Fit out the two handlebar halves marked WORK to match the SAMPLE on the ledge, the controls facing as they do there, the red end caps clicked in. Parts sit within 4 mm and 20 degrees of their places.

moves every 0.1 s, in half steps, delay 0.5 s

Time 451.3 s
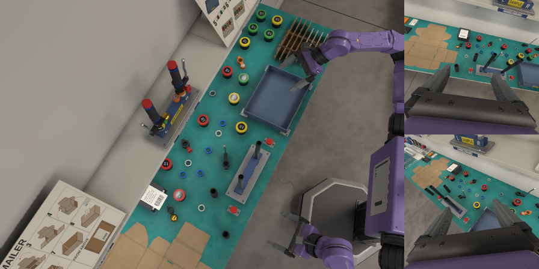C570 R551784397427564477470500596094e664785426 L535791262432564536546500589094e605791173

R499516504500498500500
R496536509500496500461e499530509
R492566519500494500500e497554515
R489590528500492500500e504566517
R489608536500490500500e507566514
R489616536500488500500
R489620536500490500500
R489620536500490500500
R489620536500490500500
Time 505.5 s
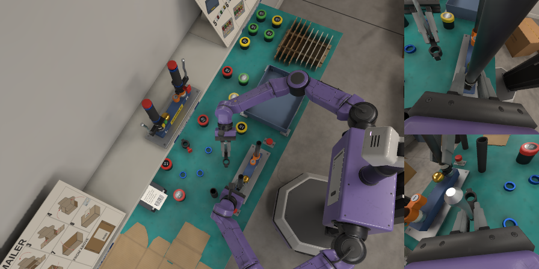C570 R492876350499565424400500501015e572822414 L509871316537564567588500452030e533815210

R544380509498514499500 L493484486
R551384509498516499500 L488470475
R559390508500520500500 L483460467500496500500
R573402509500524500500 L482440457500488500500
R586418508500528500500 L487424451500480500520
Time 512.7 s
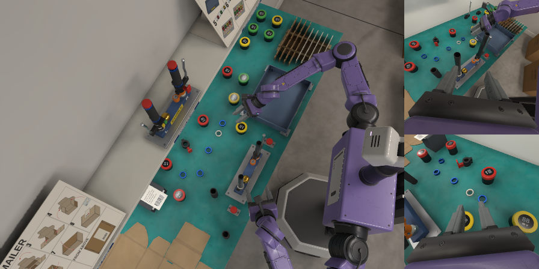C570 R501867394431568476468501595033e615812438 L522819298489564576599500515062e562802182

R497500501
hold
hold
hold
B500500498
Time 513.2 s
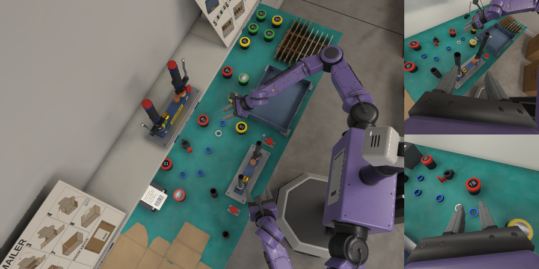C570 R489867398428569494491500600033e604814436 L522819298489564576599500515062e562802182

B498500492
B496500482
B494500471
R503498502 L502498504 B492500462
R502500504 B490500454
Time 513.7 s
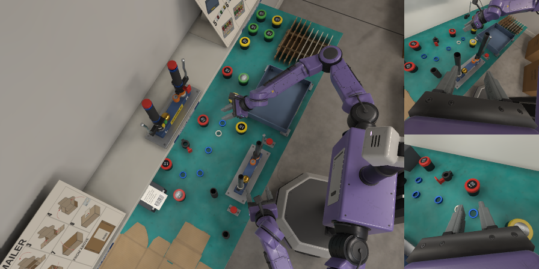C570 R489867398428569495493500600033e603814436 L522819298489564576599500515062e562802182

B489501446
R503500502 L502500501 B488501439
R503500502500502500500 B486501433
B485501428
B484501423
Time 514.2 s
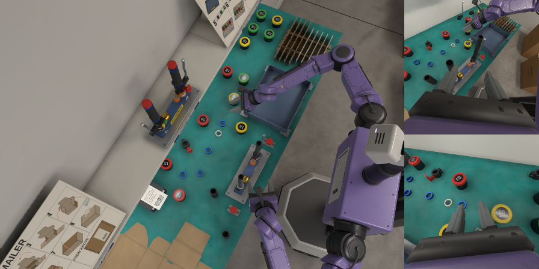C570 R501867409428569502502500600033e616814436 L525819307496564577600500505062e556802186

B483501420
B482501418
B482501416
B482501416
B483501417
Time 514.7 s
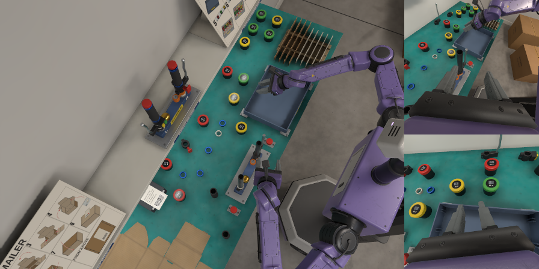C570 R537867434430569520527500596033e653814433 L536819329515564575598500481062e537801204

L500500500 B483501419
B484501422
B485501427
B486501433
B487501440
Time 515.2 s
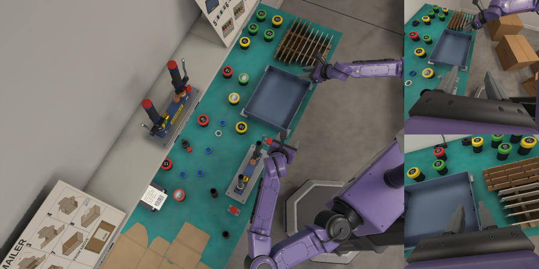C570 R590867451439569540555500584033e700814416 L557819352536564568588500453062e521801231

B488501447
B490501455
L498500499 B492501464
R497500501 B495501473
L496500499 B497500482
